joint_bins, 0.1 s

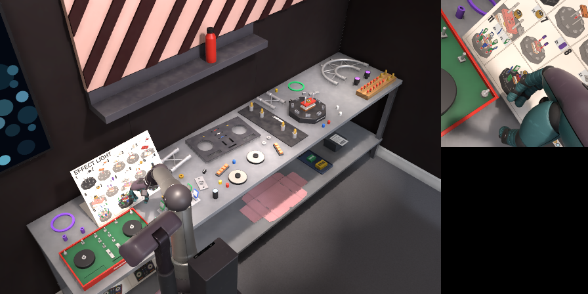R joints 31 20 9 99 39 44 -75, 546 -104 100, 1 1 -100, 89 46 2, 37, tips 14 21 125, 24 72 126, 6 72 126, -10 40 66, -22 39 60. Torso joints 444. Base. Camera -673 481 1588, 56 -50 -67, -67 -74 -1

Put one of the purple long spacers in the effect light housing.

122 126 128 126 124 128 136 97 128 128 128 128 128 128 128 128 128 128 128 128 128 128 128 128 128 128 128
